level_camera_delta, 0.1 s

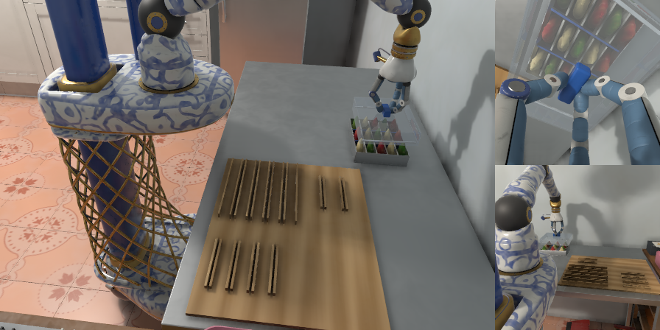R 393 495 937, 0 100 0, 99 0 -13, 12, tips 0 -19 146, 7 9 142, -7 9 142. Base. Camera 629, 1 60 80, 100 -2 0

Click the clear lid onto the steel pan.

R506502514500500500488t500521490i487487489m513487489 B500500500
